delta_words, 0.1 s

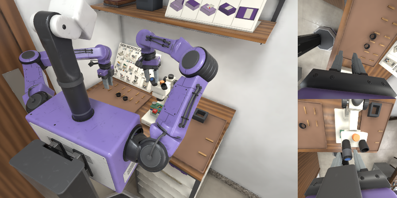R 17 483 736, 14 99 -3, 93 -14 -35, 38. L -248 592 840, -1 100 -1, 43 1 90, 30. Base. Camera 812, 0 64 77, 100 0 0

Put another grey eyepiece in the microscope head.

R left 4 up 33 near 2 L right 0 B500500500
